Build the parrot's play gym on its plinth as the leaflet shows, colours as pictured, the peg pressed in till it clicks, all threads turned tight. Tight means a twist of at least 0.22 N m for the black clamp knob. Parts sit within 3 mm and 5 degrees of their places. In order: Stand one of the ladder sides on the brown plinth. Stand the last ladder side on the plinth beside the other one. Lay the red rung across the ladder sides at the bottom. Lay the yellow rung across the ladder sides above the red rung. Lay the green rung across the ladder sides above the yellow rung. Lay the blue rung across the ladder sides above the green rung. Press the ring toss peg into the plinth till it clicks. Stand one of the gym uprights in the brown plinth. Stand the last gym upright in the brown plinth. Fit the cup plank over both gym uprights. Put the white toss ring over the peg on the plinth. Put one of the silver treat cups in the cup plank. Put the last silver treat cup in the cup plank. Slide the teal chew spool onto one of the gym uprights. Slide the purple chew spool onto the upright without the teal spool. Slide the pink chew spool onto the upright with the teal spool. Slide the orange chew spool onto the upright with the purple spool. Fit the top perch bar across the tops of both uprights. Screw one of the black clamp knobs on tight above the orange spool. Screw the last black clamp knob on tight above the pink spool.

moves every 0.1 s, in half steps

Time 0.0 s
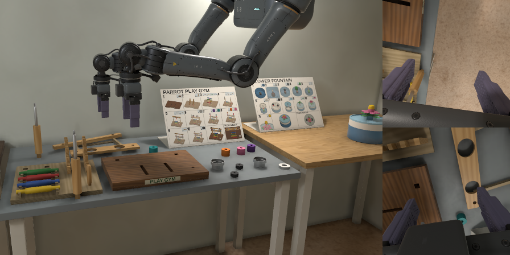C516 R410606645500600500463500593094e497543671 L456587548500600500537500407094e544545564

hold
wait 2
Re500498488
hold
Re498494487
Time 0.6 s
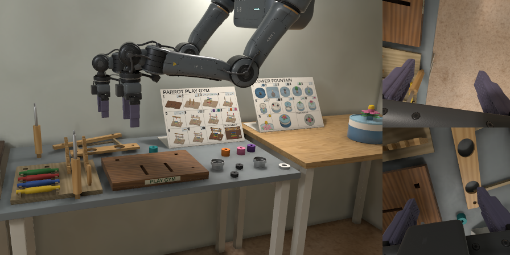C516 R410606645500600500463500593094e497542670 L456587548500600500537500407094e544545564

hold
R506492494497498507500
R516482492494496513500
R531470485491494523500
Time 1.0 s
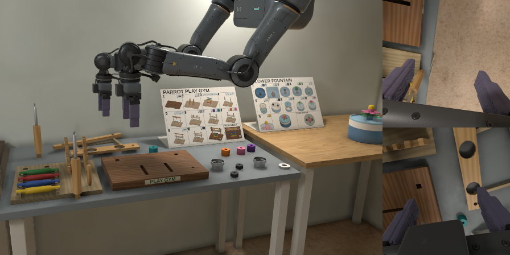C516 R412604644495600497462500592094e501545670 L455587548500600500537500407094e544545564

R538456482488492529500
R545446485486490533500
R547442491486490533500
R556434497488488525500
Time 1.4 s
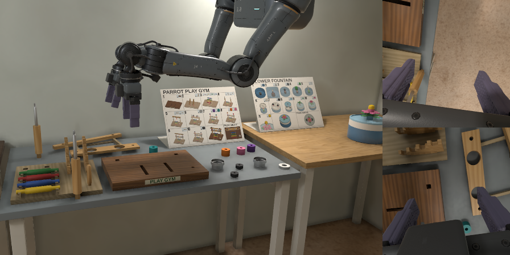C516 R421593641472595486456500590094e522554673 L456587548500600500537500407094e544545564

R564424506491486515500
R568420516492484510500e560512511
R567420523494484509500
R567420526494484506500
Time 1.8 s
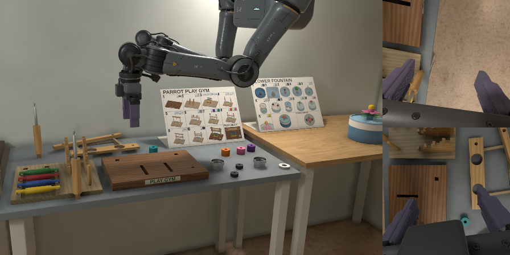C516 R436575644464591477446500584094e537557676 L456587548500600500537500407094e544545564

R566420531494484506500
R567420533494486506500
R566424531496486505500
R551438527498488504500
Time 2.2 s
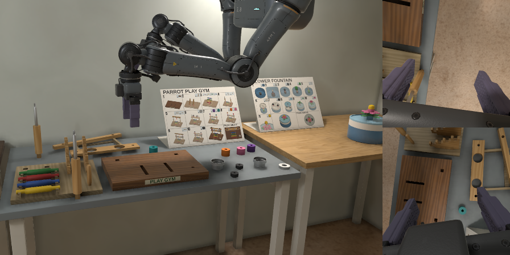C516 R451558651463588469437500578094e546557676 L456587548500600500537500407094e544545564

R535456518498492504500
R518478510
R507494503500498500500
hold
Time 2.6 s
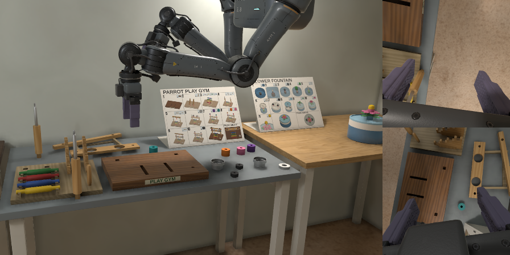C516 R456552653462587467434500575094e549557676 L456587548500600500537500407094e544545564

hold
hold
B500501497
B501503492
B501506485
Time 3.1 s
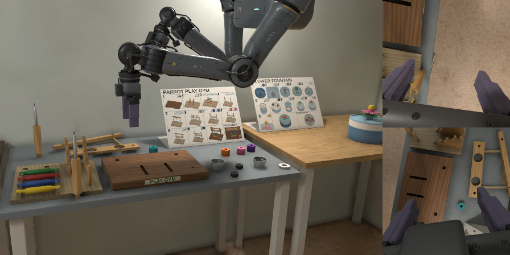C516 R456552654462587467434500576094e549557675 L455587549500600500536500407094e543545563

B501509478
B502512472
R500500500 B503515466
B503517460
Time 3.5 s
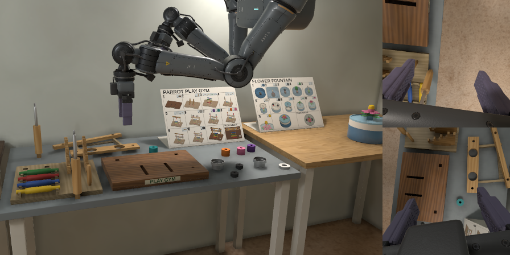C516 R459552658460587470440500580094e554557672 L450587553500600500529500404094e539545561

B503519454
B504521449
B505523444
B505524439
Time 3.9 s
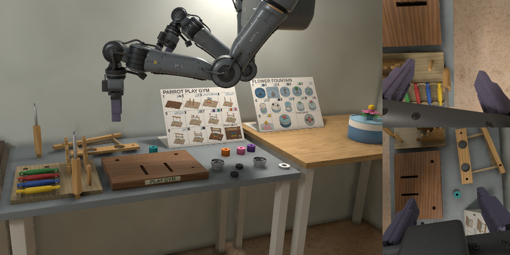C516 R466552667455587477454500589094e562557666 L440587565500600500513500401094e529545558

B505526435
B506528431
B506530428
B507531424
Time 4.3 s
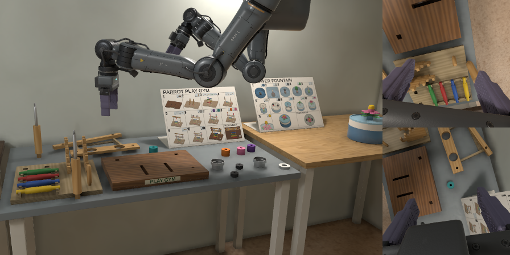C516 R478552677451586487474500597094e571557656 L430587583500600500491500400094e517545557

B507532422
B507532420
R500500500 B507533419
B508534418
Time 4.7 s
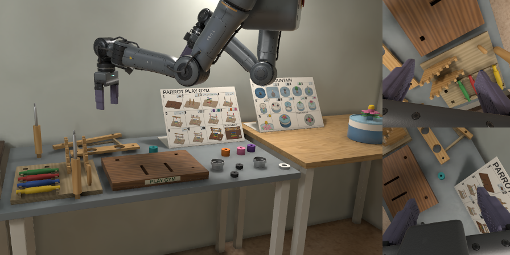C516 R493552685450587499498500600094e578557641 L425587605500600500467500406094e502545559

B508534417
B508534417
B507533417
B507533418
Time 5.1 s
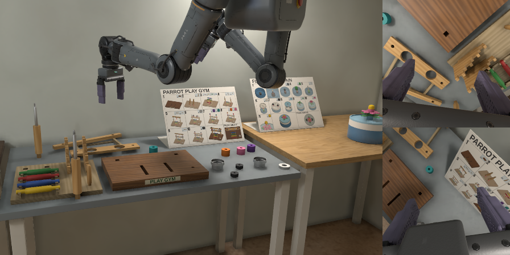C516 R511552689451586512524500597094e582557625 L424587629500600500444500417094e487545565

B507532420
B507532423
B507531425
B506529428
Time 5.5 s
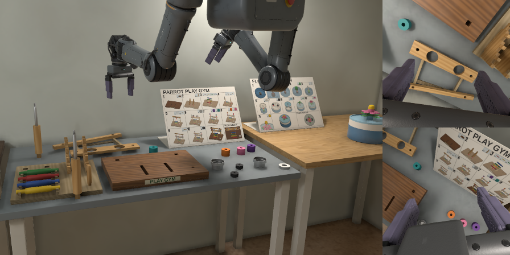C516 R528552688456586523547500589094e581557609 L429587651500600500426500433094e475545574

B506528431
B506526436
B505525440
B504523445
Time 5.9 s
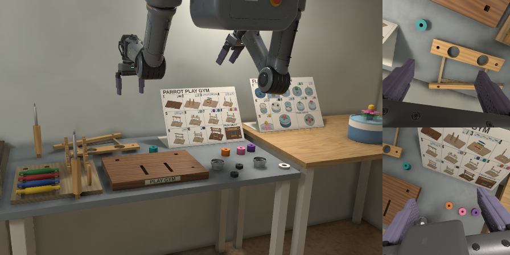C516 R542552685461586532563500577094e578557597 L437587668500600500414500449094e467545583

B504520449
B504518455
B503516461
B502514467
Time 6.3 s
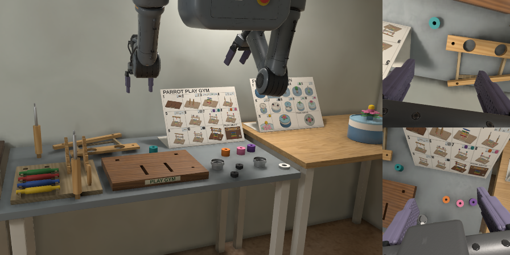C516 R551552681466586537574500568094e575557588 L445587679500600500408500462094e462545591

B502511473
B501508479
B501506485
B500503492
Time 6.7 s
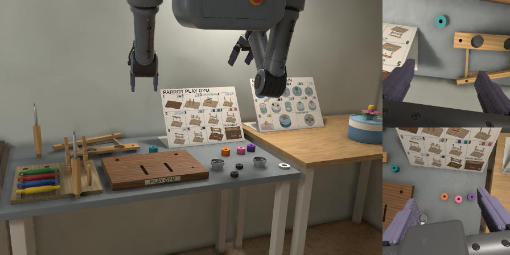C516 R555552678469587539578500563094e573557584 L449587683500600500405500468094e461545595

hold
hold
hold
hold
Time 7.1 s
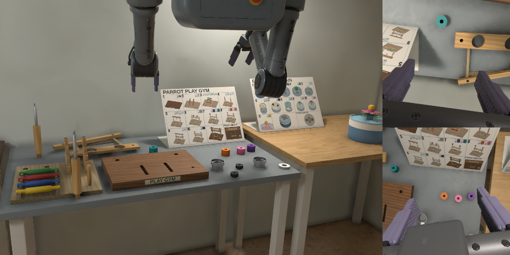C516 R556552678469587539578500562094e573557584 L450587684500600500405500468094e461545595

L486506490501500502460
L469514477504500502460
L448526460507500503460
L431534449509498503500
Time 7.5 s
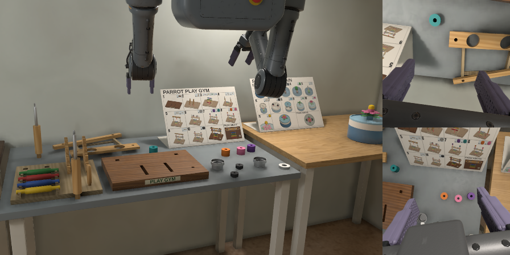C516 R556552678469587539578500562094e573557584 L444590679499600503405500468094e459548589

L425536444510498505500
L422536443512498507460
L422536443512500507466
L422536443510500505500
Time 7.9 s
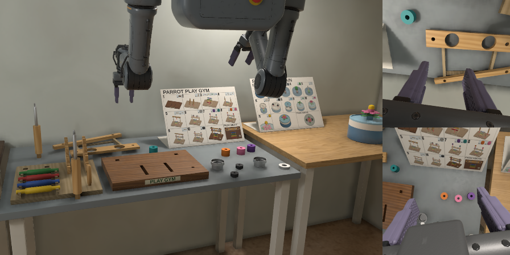C516 R556552678469587539578500562094e573557584 L426598667494599512405498467054e457554574

L424536442510498505500
L426536441509498506500
L430536436
L435536430
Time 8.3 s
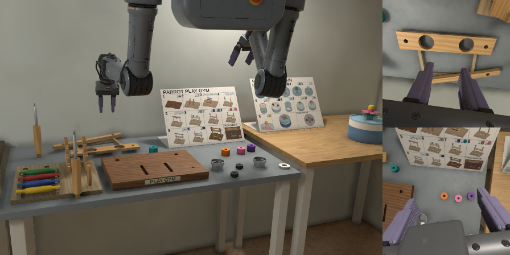C516 R556552678469587539578500562094e573557584 L410606653491598518406497466036e458556564

L443538423496498498500
L450538416492498495500
L453538416490498495500
L454536415490498495500
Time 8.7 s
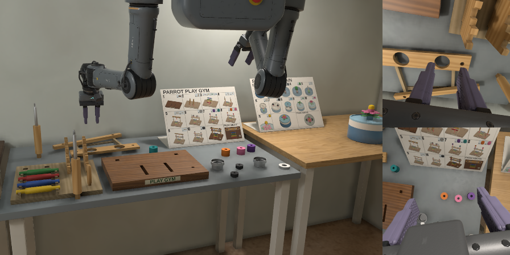C516 R556552678469587539578500562094e573557584 L398615635494599513406499466036e460557560

L453534414490500495500
L453536414488500496500
L454538415488498496500
L456534419490498495500
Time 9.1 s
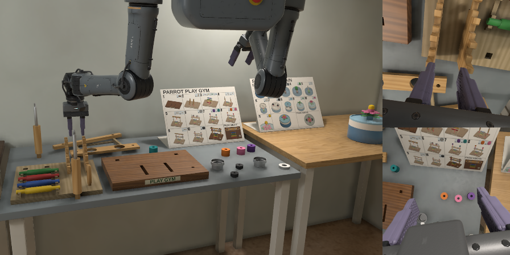C516 R556552678469587539578500562094e573557584 L388623616497600504406499465036e458557556

L466526436492500495500
L475516459493500497500
L488508482
hold
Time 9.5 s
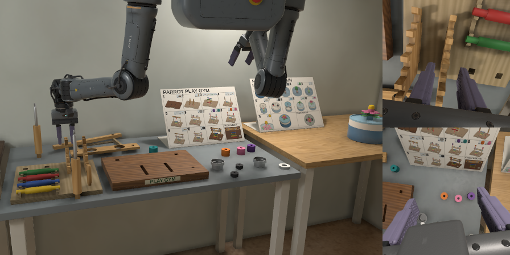C516 R556552678469587539578500562094e573557584 L382627606500600500406500465036e454557555

L502500499
hold
L500502500
L501516502
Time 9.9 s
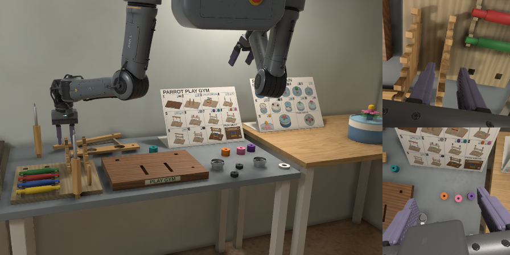C516 R556552678469587539578500562094e573557584 L382627606500600500406500465036e454557555

L501532502
L500546500
L500554500
L501550502
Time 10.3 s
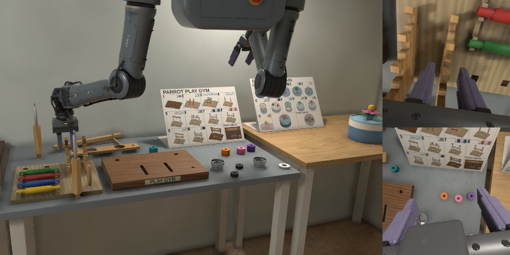C516 R556552678469587539578500562094e573557584 L382637606500600500406500465036e451556554

L501538502
L500520500
hold
hold
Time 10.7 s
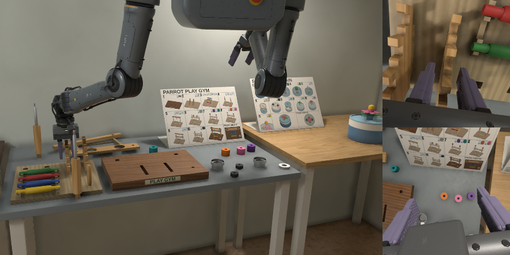C516 R556552678469587539578500562094e573557584 L382642606500600500406500465036e450556555

L502500499500500500464
hold
hold
hold
hold
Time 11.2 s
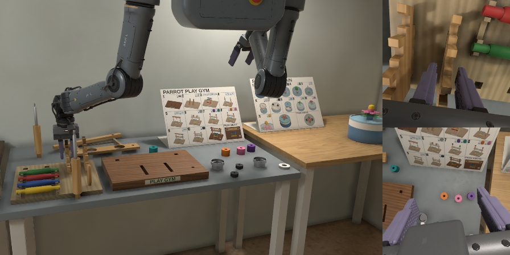C516 R556552678469587539578500562094e573557584 L383642606500600500406500465023e450556555

hold
hold
hold
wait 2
L500480500
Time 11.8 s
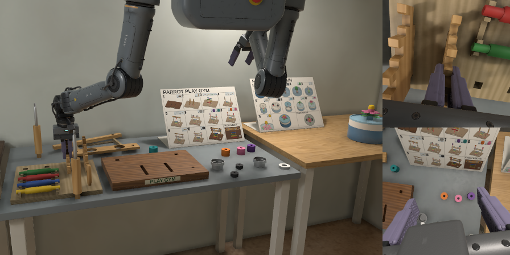C516 R556552678469587539578500562094e573557584 L383642606500600500406500465012e450556555

L502458499
L513438491
L531426482
L545418473500498500500
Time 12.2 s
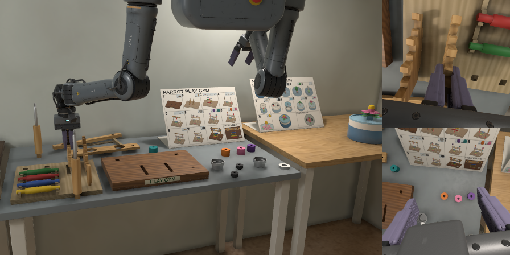C516 R556552678469587539578500562094e573557584 L386629604500600500406500465012e457557552

L551416472
L562422471
L575436475
L591462482
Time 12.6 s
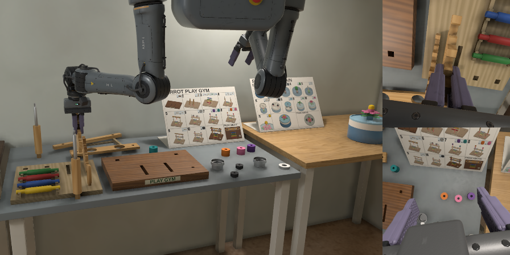C516 R556552678469587539578500562094e573557584 L399612598499600500407499464012e474558548

L602488491
L604512499
L600526504
L597536506
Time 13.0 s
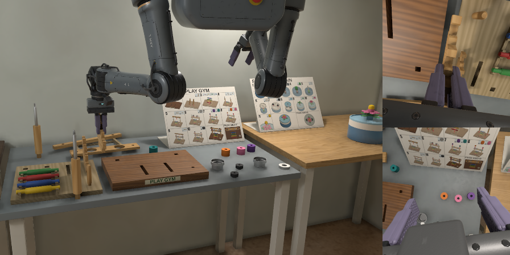C516 R556552678469587539578500562094e573557584 L422613597499600500407499464012e485554534

L596544512502498499500
L596546512
L598546510
L598546510
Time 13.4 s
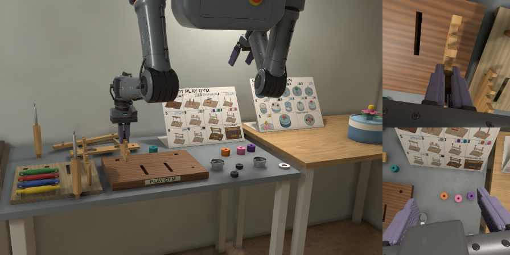C516 R556552678469587539578500562094e573557584 L443623599499600500407499463012e479551518

L592546509
L566540507
L538532504
L518518502
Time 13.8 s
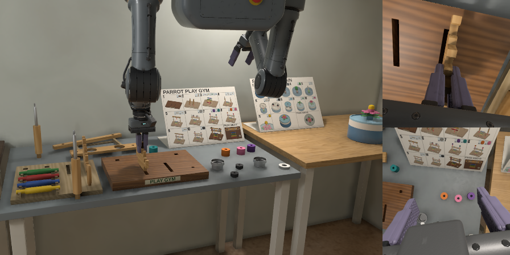C516 R556552678469587539578500562094e573557584 L458632601500600500407500463012e470550515

hold
hold
hold
L499504503
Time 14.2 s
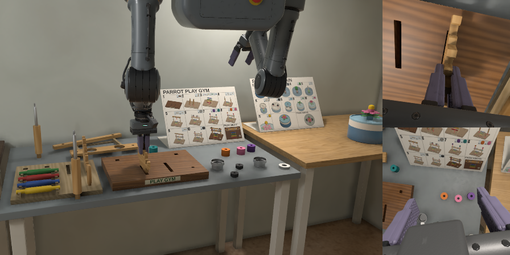C516 R556552678469587539578500562094e573557584 L459632601500600500407500463012e469550515

L501510504
L501518504
L500526500
L502530499
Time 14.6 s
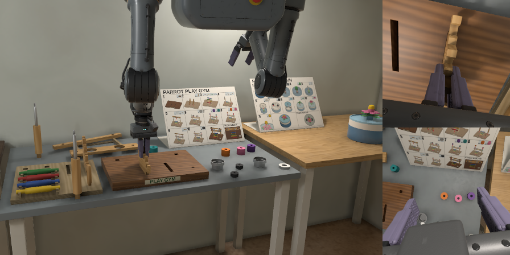C516 R556552678469587539578500562094e573557584 L459637601500600500407500463012e469551516

L501530502
L498516501
hold
L500502500
hold
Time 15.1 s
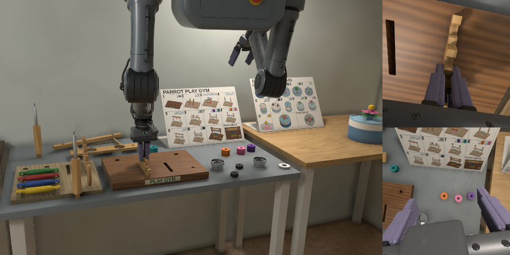C516 R556552678469587539578500562094e573557584 L459640601500600500407500463012e468552518

L500502500500500500512
hold
hold
hold
hold
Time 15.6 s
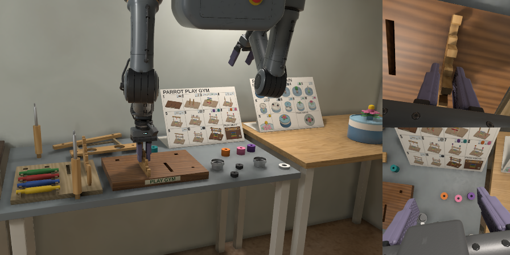C516 R556552678469587539578500562094e573557584 L459640601500600500407500463024e468552518

hold
L499496498
L499480498
L500458500
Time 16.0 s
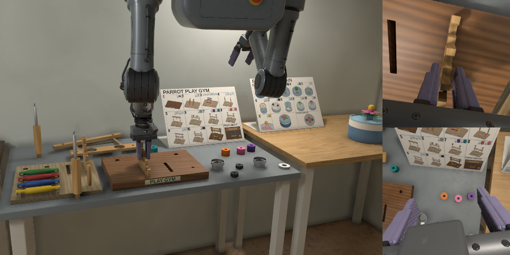C516 R556552678469587539578500562094e573557584 L459637601500600500407500463024e469551517

L501436502
L495422503500500500512
L467428507
L432444513
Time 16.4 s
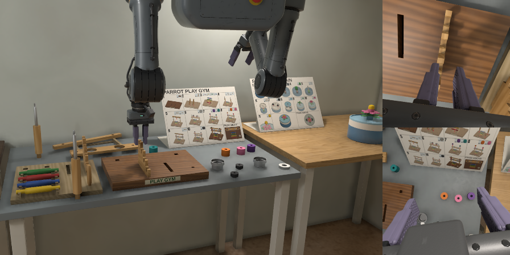C516 R556552678469587539578500562094e573557584 L454622602500600501407500463032e473550515

L408468517
L399490518
L395506518
L393512519498502501500
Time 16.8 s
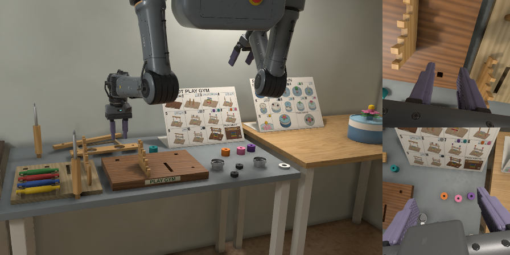C516 R556552678469587539578500562094e573557584 L432620606500600500407500463036e480554528

L393518519
L393520519
L395520518
L400520519
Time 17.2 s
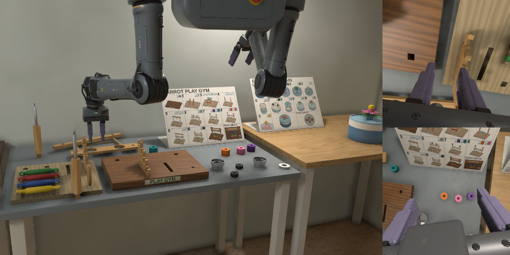C516 R556552678469587539578500562094e573557584 L409625610500600500407500464036e471558544

L419516515
L446510509
L476506504
L494502502
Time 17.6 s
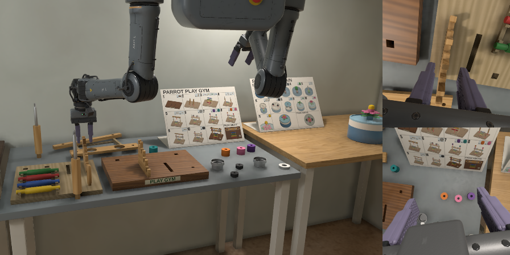C516 R556552678469587539578500562094e573557584 L399627612500600500407500464036e462558551

hold
hold
L500516500500502500500
L500532500
